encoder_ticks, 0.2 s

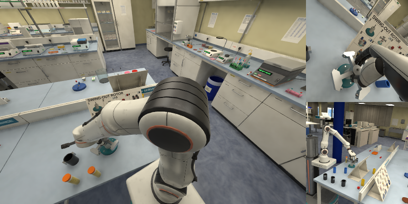R joints -41 0 133 -63 42 82, 462 232 112, -3 -1 -100, 98 -20 -3, 40, tips 22 35 176, 33 97 178, 10 97 177, -14 61 80, -31 59 72. Torso joints 537. Base. Camera 13 116 759, 63 -37 -68, -50 -86 0
1581,2050,3563,1329,2528,2983,40,22,35,176,33,97,178,10,97,177,-14,61,80,-31,59,72,537,0,0,2048

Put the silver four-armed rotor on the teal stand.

1581,2051,3563,1328,2527,2985,26,25,70,165,33,82,174,8,79,170,-14,61,79,-31,59,72,538,0,0,2048
